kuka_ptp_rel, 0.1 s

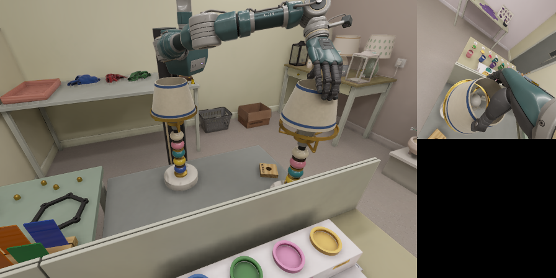R joints 106 26 -97 53 66 -89 75, 734 -242 469, -1 1 -100, 64 -77 -2, 96, tips 15 -20 118, 21 104 125, 4 105 125, -12 104 122, -28 101 104. Torso joints 752. Base. Camera 771 -920 659, -46 72 -52, 85 53 -1

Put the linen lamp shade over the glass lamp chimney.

PTP_REL {A1 -0.31, A2 -0.25, A3 0.02, A4 -0.56, A5 -0.13, A6 0.34, A7 -0.15}
GRIP(95.4)
